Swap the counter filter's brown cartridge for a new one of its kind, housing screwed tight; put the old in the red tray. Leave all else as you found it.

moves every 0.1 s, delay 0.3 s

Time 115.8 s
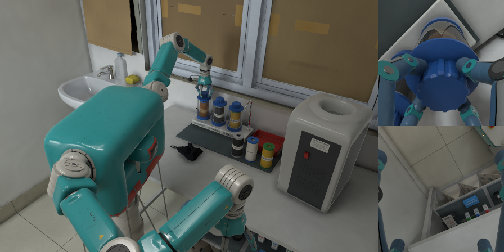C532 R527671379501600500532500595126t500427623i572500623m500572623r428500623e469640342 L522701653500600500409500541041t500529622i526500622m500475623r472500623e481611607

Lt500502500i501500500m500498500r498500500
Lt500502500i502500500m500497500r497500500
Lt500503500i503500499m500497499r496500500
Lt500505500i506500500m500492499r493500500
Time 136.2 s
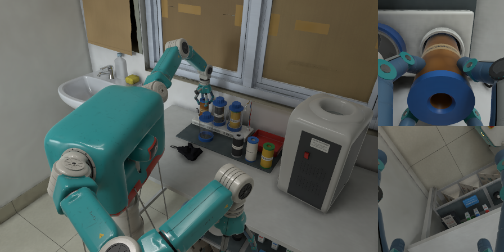C532 R527671380501600500532500595126t500427623i572500623m500572623r428500623e469640342 L522715654500600500402500480047t500530622i530500623m500469622r469500622e486618608

L499453500
L499448500e480479496
L499446500
L499446501
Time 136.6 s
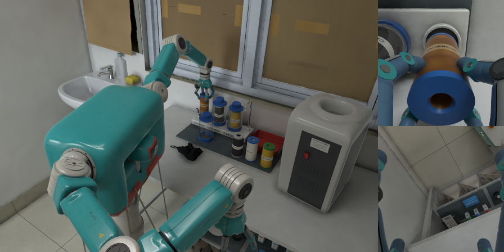C532 R527671380501600500532500595126t500427623i572500623m500572623r428500623e469640342 L522704654500600500402500480047t500530622i530500623m500469622r469500622e483613608

L501447499
L509452491499502500500
L518457484499504500500
L527463477500505500500
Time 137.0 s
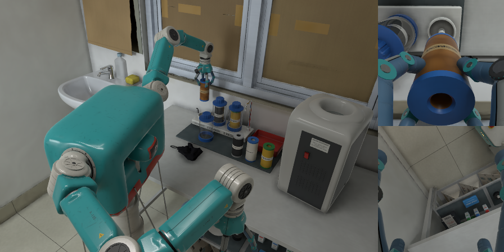C532 R527671380501600500532500595126t500427623i572500623m500572623r428500623e469640342 L522681654500600501402500480047t500530622i530500623m500469622r469500622e475604605

L532469473500506500500
L535474470499507500500
L536478469499507499500
L537481468500507499500
